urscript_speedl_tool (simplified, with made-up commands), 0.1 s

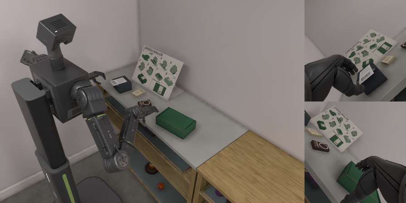R -17 933 1119, 22 93 28, 58 -36 73, 81, tips 12 -11 103, 18 88 105, 3 89 106, -10 90 102, -24 88 86. L -367 926 1516, 52 79 32, -67 61 -42, 36, tips 13 -16 104, 18 -64 105, 3 -64 105, -10 -64 102, -23 -66 92. Base. Camera 1053, 0 59 81, 100 0 0

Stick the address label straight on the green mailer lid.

right: speedl(in_tool([0.000, 0.000, 0.000, 0.00, 0.00, 0.00]), a=5)
right: rq_move(0)
right: set_thumb([0.000, 0.000, 0.000])
right: set_index([0.000, 0.000, 0.000])
right: set_middle([0.000, 0.000, 0.000])
right: set_ring([0.000, 0.000, 0.000])
right: set_little([0.000, 0.000, 0.000])
left: speedl(in_tool([-0.009, -0.003, 0.013, 0.00, 0.00, 0.00]), a=5)
left: rq_move(143)
left: set_thumb([0.000, 0.000, 0.000])
left: set_index([0.000, 0.000, 0.000])
left: set_middle([0.000, 0.000, 0.000])
left: set_ring([0.000, 0.000, 0.000])
left: set_little([0.000, 0.000, 0.000])
set_base([0.000, 0.000, 0.00])
